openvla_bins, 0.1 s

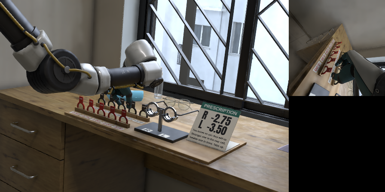R -67 23 1322, 18 80 57, -78 -24 58, 13, tips 15 27 125, 15 67 126, 6 43 74, -10 40 66, -21 39 60. Camera 431, 8 -97 -24

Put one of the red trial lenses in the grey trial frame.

128 132 128 128 128 128 13 128 130 128 128 126 128 128 128 128 128 128 128 128 128 128
